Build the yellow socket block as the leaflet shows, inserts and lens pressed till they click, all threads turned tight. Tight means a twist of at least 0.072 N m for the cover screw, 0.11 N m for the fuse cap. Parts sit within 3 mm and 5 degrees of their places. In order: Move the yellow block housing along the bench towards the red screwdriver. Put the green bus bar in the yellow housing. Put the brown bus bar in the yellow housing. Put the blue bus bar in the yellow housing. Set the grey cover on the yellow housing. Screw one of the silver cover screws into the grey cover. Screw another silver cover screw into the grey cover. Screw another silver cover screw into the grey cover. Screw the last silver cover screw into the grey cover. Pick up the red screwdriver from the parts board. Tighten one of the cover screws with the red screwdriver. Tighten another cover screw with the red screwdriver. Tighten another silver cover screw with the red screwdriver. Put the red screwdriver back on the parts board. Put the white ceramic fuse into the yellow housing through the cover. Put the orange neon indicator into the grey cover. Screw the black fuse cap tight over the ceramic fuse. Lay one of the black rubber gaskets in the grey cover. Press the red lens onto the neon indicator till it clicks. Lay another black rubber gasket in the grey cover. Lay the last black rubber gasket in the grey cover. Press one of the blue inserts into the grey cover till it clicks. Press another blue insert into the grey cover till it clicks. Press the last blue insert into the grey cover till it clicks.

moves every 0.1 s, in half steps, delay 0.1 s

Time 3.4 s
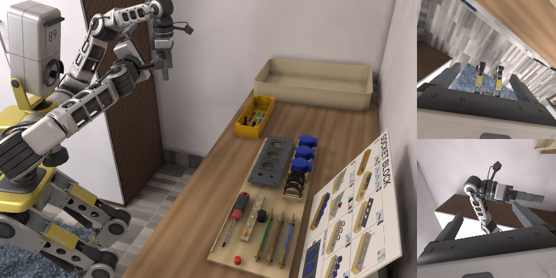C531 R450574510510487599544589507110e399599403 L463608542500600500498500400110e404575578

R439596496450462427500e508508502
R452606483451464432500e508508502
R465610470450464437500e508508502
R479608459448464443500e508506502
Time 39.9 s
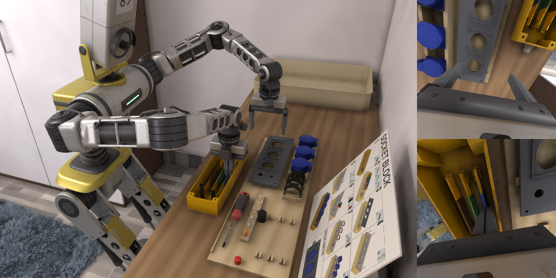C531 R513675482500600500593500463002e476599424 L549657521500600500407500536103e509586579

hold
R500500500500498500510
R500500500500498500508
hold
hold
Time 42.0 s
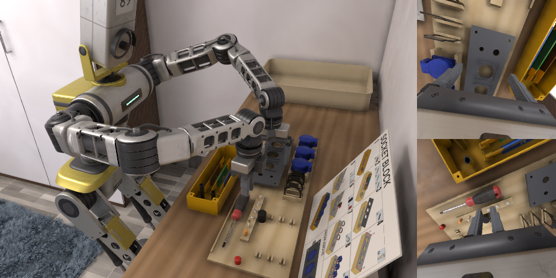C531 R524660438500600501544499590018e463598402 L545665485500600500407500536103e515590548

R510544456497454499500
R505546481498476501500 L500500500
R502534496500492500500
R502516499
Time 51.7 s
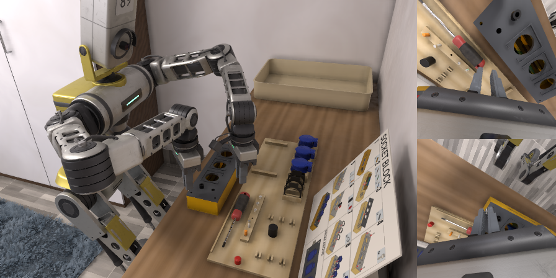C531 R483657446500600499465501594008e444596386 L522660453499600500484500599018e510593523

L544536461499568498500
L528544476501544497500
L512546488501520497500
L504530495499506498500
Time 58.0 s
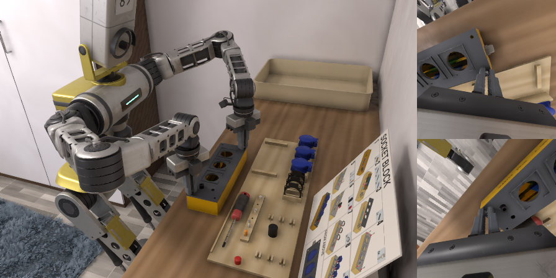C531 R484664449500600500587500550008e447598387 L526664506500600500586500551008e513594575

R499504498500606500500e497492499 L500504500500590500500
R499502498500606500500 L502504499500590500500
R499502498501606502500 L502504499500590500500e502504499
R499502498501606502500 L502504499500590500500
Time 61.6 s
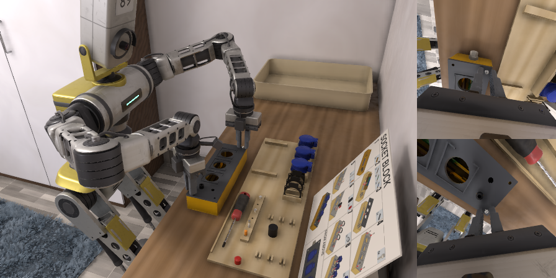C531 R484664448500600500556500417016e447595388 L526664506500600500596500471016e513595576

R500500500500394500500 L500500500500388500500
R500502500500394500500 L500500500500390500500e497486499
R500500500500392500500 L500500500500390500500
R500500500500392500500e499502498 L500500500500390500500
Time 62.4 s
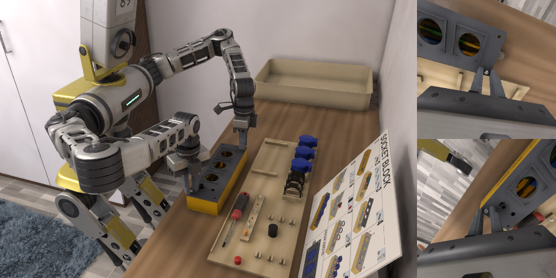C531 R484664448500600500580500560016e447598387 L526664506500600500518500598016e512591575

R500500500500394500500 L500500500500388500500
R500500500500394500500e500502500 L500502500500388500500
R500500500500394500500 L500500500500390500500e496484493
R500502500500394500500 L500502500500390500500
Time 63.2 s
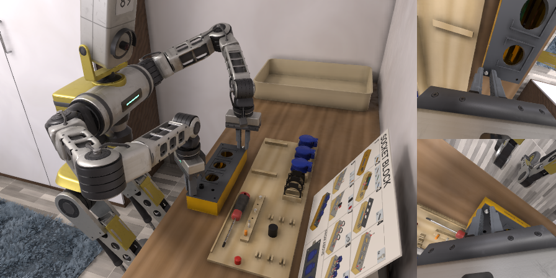C531 R484664448500600500456500590016e447601387 L526665506500600500405500531016e511586573

hold
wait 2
R500498500
R500498500500500500484 L500500500501500502484
hold
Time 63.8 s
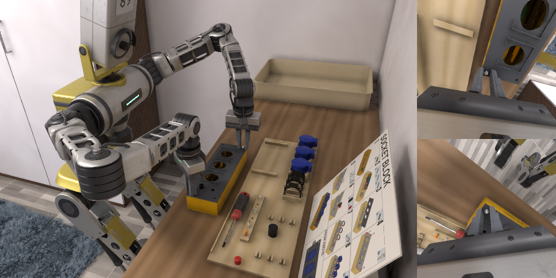C531 R484664448500600500455500590016e447601387 L526665506500600500405501531016e511586573

L500500500500500500500
hold
R500500500500508500500 L500500500500508500500
R500500500500544500500e502492503 L500500500500546500500
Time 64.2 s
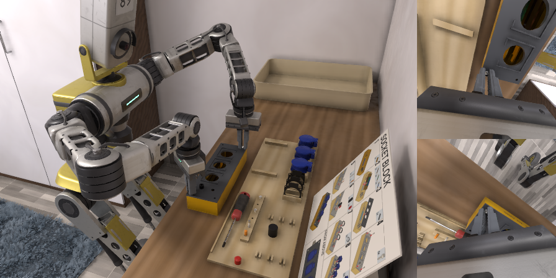C531 R484664448500600500455500589007e447601387 L526665506500600500405500531008e511586573

R500500500500584500500 L500500500500588500500
R500500500500604500500 L500500500500606500500
R500500500500608500500e499492503 L500500500500610500500e502512503
R498500501500606500500 L500500500500612500500
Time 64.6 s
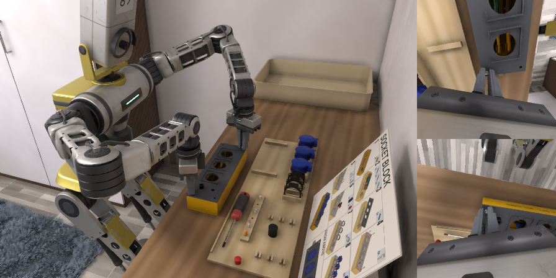C531 R484664448500600500507500600007e447600387 L526665506500600500435500576008e512589574

R498500501500606500500 L500500500500612500500
R500500500500606500500 L500500500500610500500e502508503
R500500500500606500500 L500500500500610500500
R500500500500608500500e498488501 L500500500500612500500
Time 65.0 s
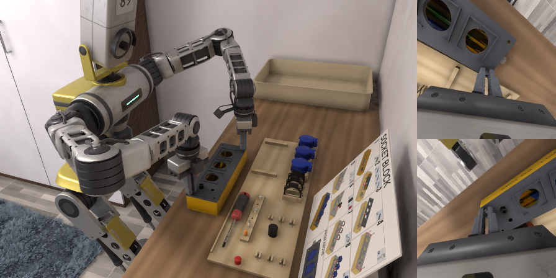C531 R484664448500600500577500564007e447598387 L526665506500600500513500599008e512591575

R500500500500608500500 L500500500500612500500
R500500500500606500500 L500500500500610500500e501506502
R501500502502606499500 L500500500500610500500
R501500502500608500500 L500500500500612500500
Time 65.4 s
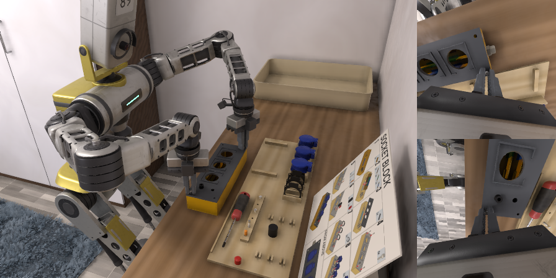C531 R484664448500600500599500489007e447597387 L526665506500600500582500557008e513593575

R501502502500608500500 L500500500500612500500
R503502501502606499500e498490501 L500500500500610500500e500504500
R502502499502606499500 L500500500500610500500
R502502499500606500500 L500500500500612500500
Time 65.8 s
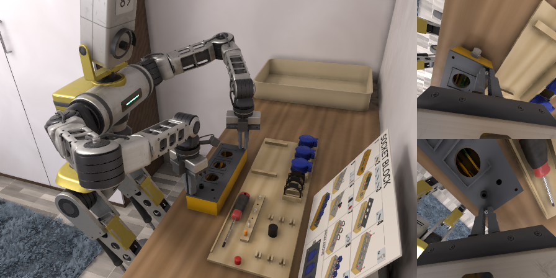C531 R484664448500600500560500420007e447595388 L526665506500600500597500476008e513595576

R500502500500608500500 L500500500500612500500
R500502500500608500500e501490502 L500500500500610500500e500506500
R500502500500606500500 L500500500500610500500
R500502500500606500500 L500500500500610500500
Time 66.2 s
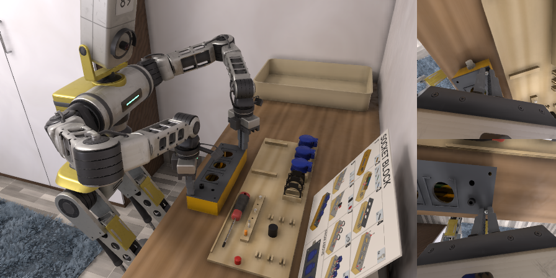C531 R484664448500600500484500401007e447594388 L526665506500600500547500412008e513597576

R500502500500608500500 L500500500500610500500
R500502500500608500500e499490503 L500500500500612500500e502502499
R500502500500606500500 L500500500500612500500
R500502500500606500500 L500500500500610500500
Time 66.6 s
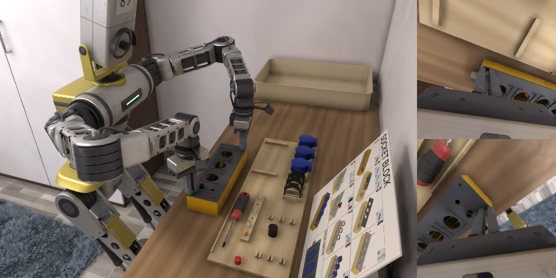C531 R484664449500600500417500444007e447592389 L526665506500600500466500406008e514599577

R500502500500600500500 L500500500500604500500
R499502498500562500500e499492503 L500500500500566500500
R499502498500522500510 L500500500500522500510
R499502498500504500509 L500500500500502500508
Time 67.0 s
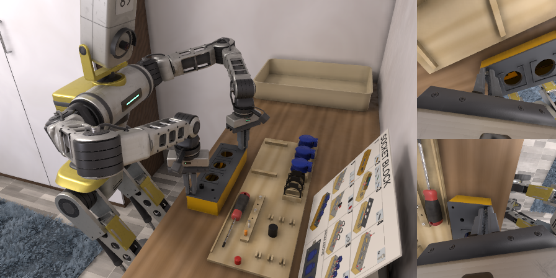C531 R484664449500600500400500507007e447591389 L526665506500600500414500450008e514600577

hold
R500500500
R500498500500492500500 L500500500500492500500
R500496500500454500500 L500498500500454500500e499490498
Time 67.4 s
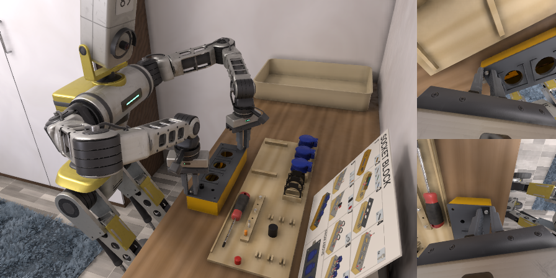C531 R484665448500600500400500509016e447590389 L526665506500600500413500451016e514600577

R500496500500414500500 L500494500500412500500
R500496500500396500500 L500496500500394500500
R500498500500394500500 L500500500500390500500
R500500500500394500500e500504500 L500500500500388500500e498488497
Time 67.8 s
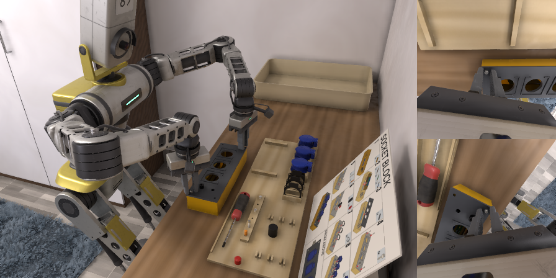C531 R484664448500600500410500456016e447592389 L526664506500600500451500413016e514599577

R501500502500394500500 L500500500500388500500
R500500500500394500500 L500498500500390500500
R500500500500392500500 L500500500500390500500
R500500500500392500500e501506497 L500500500500388500500e499490498
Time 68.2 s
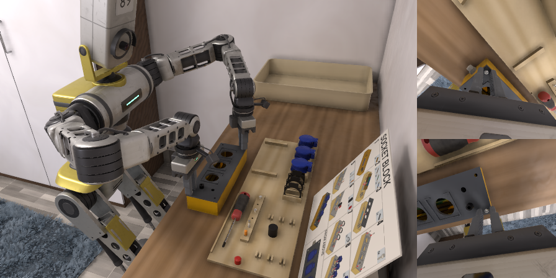C531 R484664448500600500469500405016e447594388 L526664506500600500533500406016e513597576

R500500500500394500500 L500500500500388500500
R500500500500394500500 L500500500500390500500
R500500500500392500500e499506498 L500500500500390500500e499490498
R500500500500392500500 L500500500500388500500
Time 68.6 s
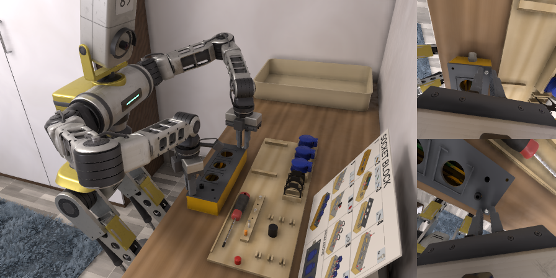C531 R484664448500600500547500412016e447596388 L526664506500600500592500461016e513595576

R500500500500394500500 L500500500500388500500
R500500500500394500500e499504498 L500500500500390500500e498488497
R500500500500394500500 L500500500500390500500
R500500500500394500500 L500500500500390500500
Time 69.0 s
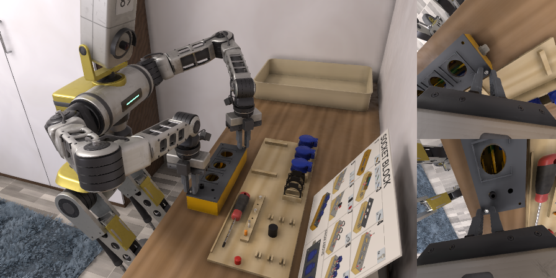C531 R484664448500600500596500474016e447597387 L526664506500600500590500543016e513593575

R500500500500392500500 L500500500500390500500
R500500500500392500500e499502498 L500500500500388500500e498486497
R500500500500394500500 L500500500500388500500
R500500500500394500500 L500500500500390500500
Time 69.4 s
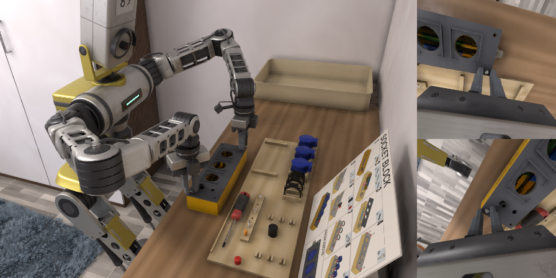C531 R484664448500600500586500552016e447598387 L526664506500600500528500596016e512591575

R500502500500394500500 L500500500500390500500
R500500500500392500500e500502500 L500500500500388500500e496484493
R500500500500392500500 L500500500500388500500
R500502500500394500500 L499502498500390500500
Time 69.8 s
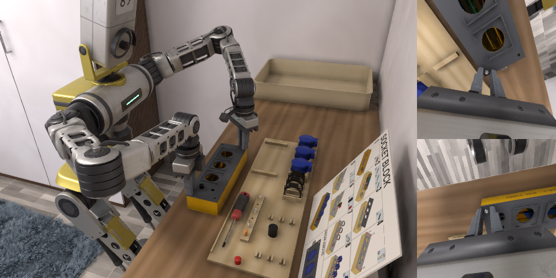C531 R484664448500600500522500598016e447600387 L526664506500600500447500585016e512588574

R502506499500402500500 L500504500500398500500
R500504500500438500500 L500504500500436500500
R500500500500478500500 L500502500500476500500
hold
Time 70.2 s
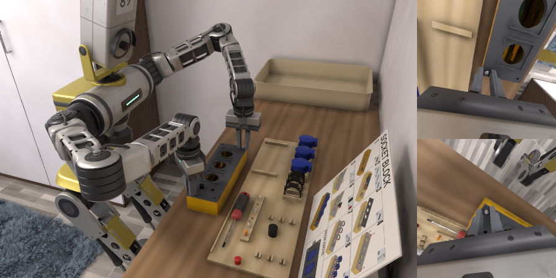C531 R484665448500600500457500590016e447602386 L526665506500600500405500532016e511586573

hold
hold
R500500500500500500484 L500498500500502500484
hold
L500500500500500500500
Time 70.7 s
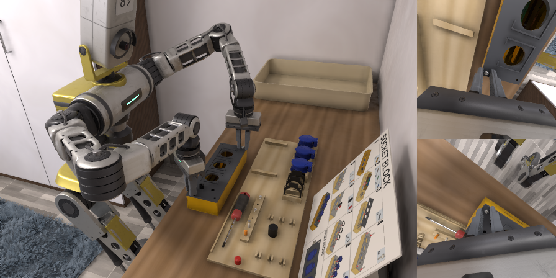C531 R484664448500600500455500590008e447601386 L526665506500600500405500531010e511586573

hold
R500502500500508500500 L500500500500508500500
R500502500500544500500e503492505 L500500500500546500500
R500502500498584501500 L500500500500588500500
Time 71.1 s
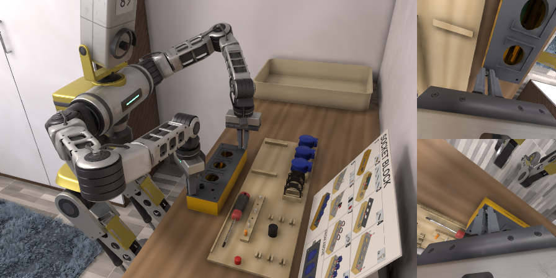C531 R484664448500600501458500591007e447601386 L526665506500600500406500533008e511586573

R500502500500604500500 L500500500500606500500
R500502500500606500500e500494500 L500500500500610500500e501508502
R500502500500606500500 L500500500500612500500
R500502500500608500500 L500500500500612500500
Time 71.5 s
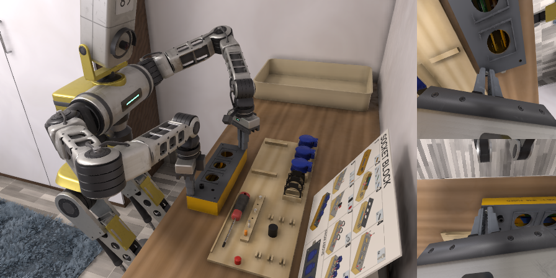C531 R484664448500600500527500596007e447600387 L526665506500600500452500588008e512589574

R500500500500608500500 L500500500500610500500
R500500500500606500500e500494500 L500500500500610500500
R500500500500606500500 L500500500500610500500
R500500500500608500500e498490501 L500500500500612500500e501506502
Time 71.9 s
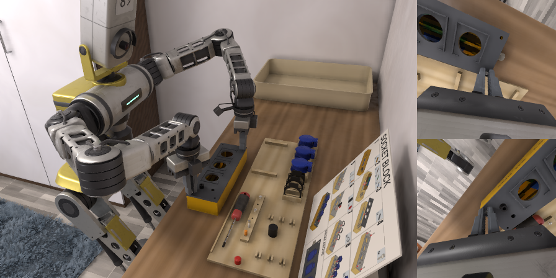C531 R484664448500600500588500547007e447599387 L526665506500600500533500594008e513592575

R500500500502608499500 L500500500499612498500
R500500500500606500500 L500500500499610498500
R500500500500606500500e502494503 L500500500500610500500
R500500500500606500500 L500500500500612500500
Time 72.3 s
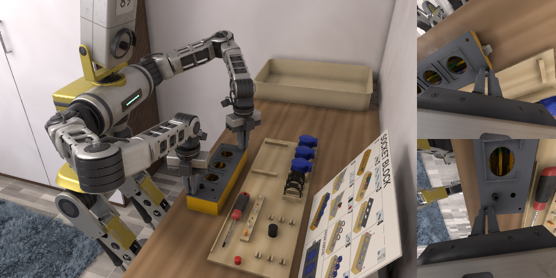C531 R484664448500600500595500469007e447598387 L526665506500600500592500538008e513594576

R500500500500606500500 L499500498500612500500e502504499
R500500500500608500500 L499500498500610500500
R500500500500608500500e498488501 L499500498500610500500
R500500500500606500500 L500500500500612500500
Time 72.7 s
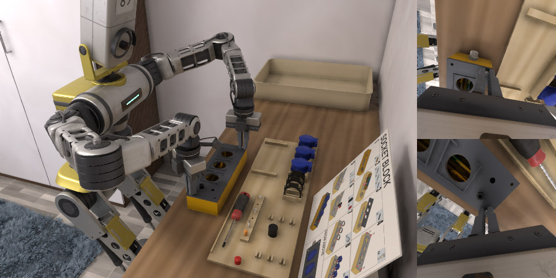C531 R484664448500600500543500410007e447596388 L526665506500600500590500457008e513595576

R500500500500606500500 L500500500500612500500
R500500500500608500500 L500500500500610500500e500502500
R500500500500608500500 L500500500500610500500
R500500500500606500500e499488503 L500500500500612500500
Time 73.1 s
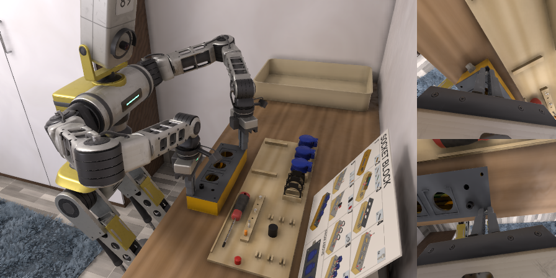C531 R484664448500600500464500407007e447595388 L526665506500600500528500404008e513597576

R500500500499606498500 L500500500500612500500
R500500500499606498500 L500500500500610500500
R500500500500606500500 L500500500500610500500e500502500
R500500500500600500500 L500500500500604500500
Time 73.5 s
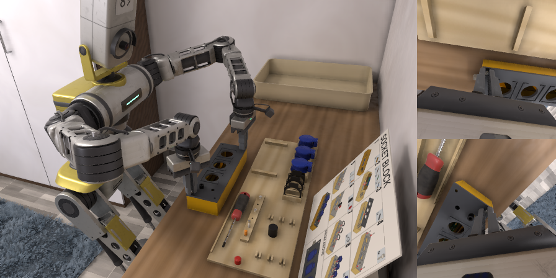C531 R484665448500600500408500461007e447593389 L526665506500600500447500415008e514599577

R500500500500564500500 L500500500500564500500
R500500500500522500510 L500500500500522500510
R500500500500504500509 L500500500500504500508
Re500496500
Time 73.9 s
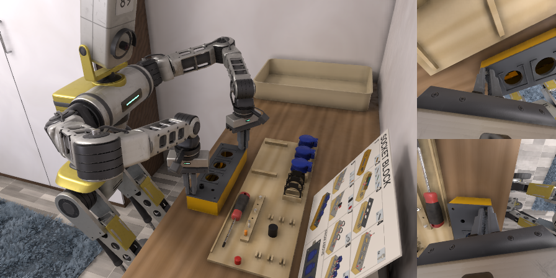C531 R484664448500600500400500508017e447592389 L526665506500600500413500451016e514599577

hold
R500500500500492500500 L498500501500492500500
R500498500500454500500 L498498501500452500500
R500494500500414500500 L500496500500412500500
